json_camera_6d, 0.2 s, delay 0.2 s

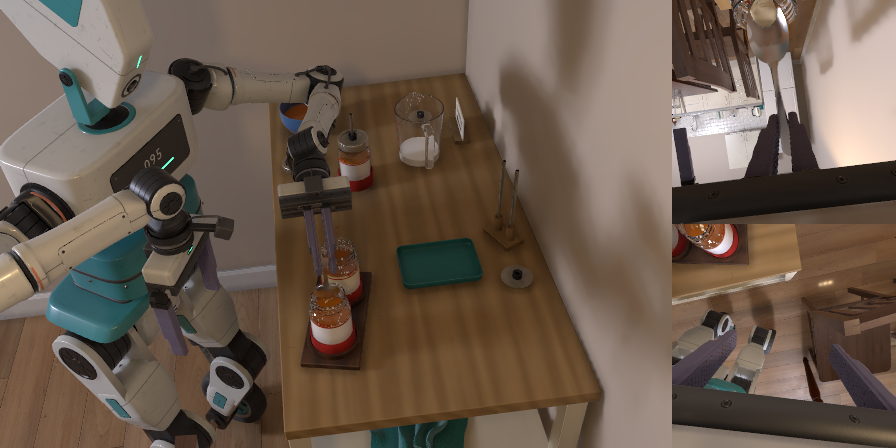R -227 147 1204, 8 73 67, -25 67 -70, 128. L -19 71 1268, 14 85 -52, 99 -14 4, 13. Base. Camera 1163, -8 -73 -67
{"right": {"position": [-0.227, 0.147, 1.204], "rotation": [0.965, 0.114, -0.236, -0.250, 0.669, -0.700], "gripper": 0.128}, "left": {"position": [-0.019, 0.071, 1.268], "rotation": [0.037, 0.516, 0.856, 0.990, -0.137, 0.040], "gripper": 0.013}, "base": [0.000, 0.000, 0.000]}

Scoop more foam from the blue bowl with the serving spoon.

{"right": {"position": [-0.228, 0.147, 1.204], "rotation": [0.965, 0.115, -0.236, -0.250, 0.669, -0.700], "gripper": 0.128}, "left": {"position": [-0.019, 0.071, 1.267], "rotation": [0.037, 0.516, 0.856, 0.990, -0.137, 0.040], "gripper": 0.000}, "base": [0.000, 0.000, 0.000]}
